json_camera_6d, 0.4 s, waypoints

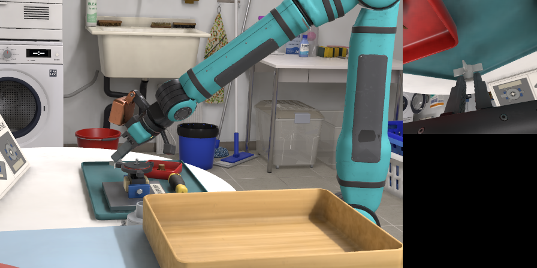R -215 56 1741, -68 62 38, -34 19 -92, 14. Camera 1217, 5 -97 -22
{"arm": {"position": [-0.215, 0.056, 1.741], "rotation": [0.646, 0.759, -0.081, -0.342, 0.193, -0.920], "gripper": 0.014}}

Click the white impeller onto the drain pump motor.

{"arm": {"position": [-0.169, 0.004, 1.602], "rotation": [0.681, 0.730, 0.061, -0.140, 0.212, -0.967], "gripper": 0.000}}
